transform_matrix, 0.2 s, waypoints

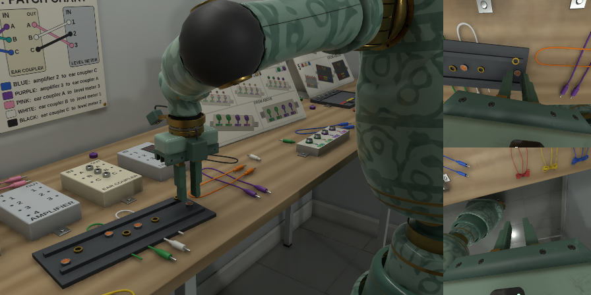R 308 -414 193, 1 1 -100, 26 -97 -1, 25. L 269 445 39, -1 0 -100, 0 -100 0, 20. Base. Camera -367 832 405, 76 -55 -35, -59 -81 0
right matrix: 0.966 0.259 0.008 0.308 0.259 -0.966 0.013 -0.414 0.011 -0.011 -1.000 0.193; gripper: 0.025
left matrix: 1.000 -0.003 -0.007 0.269 -0.003 -1.000 0.005 0.445 -0.007 -0.004 -1.000 0.039; gripper: 0.020
base: 0.000 0.000 0.000

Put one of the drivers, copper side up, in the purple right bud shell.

left matrix: 1.000 -0.003 -0.007 0.269 -0.003 -1.000 0.005 0.444 -0.007 -0.005 -1.000 0.033
